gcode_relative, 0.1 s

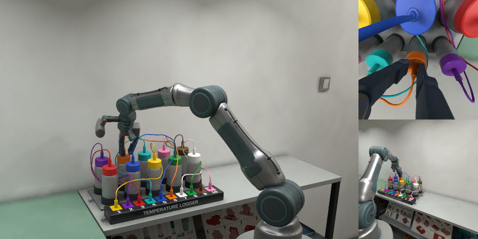R 760 118 187, 35 -12 -93, 46 89 6, 22. Base. Camera -544 979 691, 72 -66 -22, -67 -74 3

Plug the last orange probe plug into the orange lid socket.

G91 G1 X-1.9 Y1.5 Z2.9
